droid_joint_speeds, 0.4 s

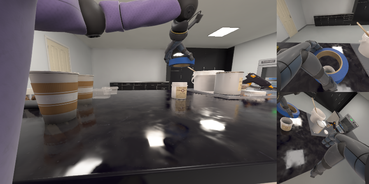R joints 132 18 -80 81 -98 97 -118, 572 -65 272, 0 0 -100, 100 0 0, 83, tips 17 -11 104, 26 92 107, 7 92 107. L joints 122 25 -96 76 58 -90 131, 723 209 179, 54 -20 -82, -34 -94 1, 83, tips 18 21 99, 26 -96 104, 7 -96 104. Torso joints 224. Camera 247 60 97, 76 64 -14, 65 -76 0

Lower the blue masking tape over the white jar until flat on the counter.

[-0.02, 0.01, -0.01, 0.02, -0.01, -0.01, 0.01, 0.00, 0.000, 0.000, 0.000, 0.000, 0.000, 0.000, 0.000, 0.000, 0.000, -0.22, 0.02, -0.10, 0.07, -0.17, 0.15, 0.22, 0.00, 0.000, 0.000, 0.000, 0.000, 0.000, 0.000, 0.000, 0.000, 0.000, 0.007]
